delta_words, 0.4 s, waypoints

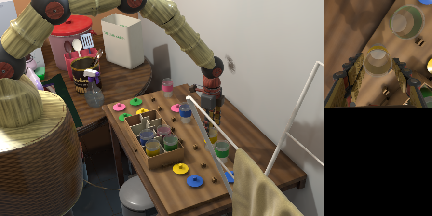R 143 967 1275, -1 100 1, -51 0 -86, 55. Base. Camera 1085, -3 56 83, 100 5 0

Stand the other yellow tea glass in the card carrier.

R left 33 up 58 away 14 ccw 5 close 6 B500500500
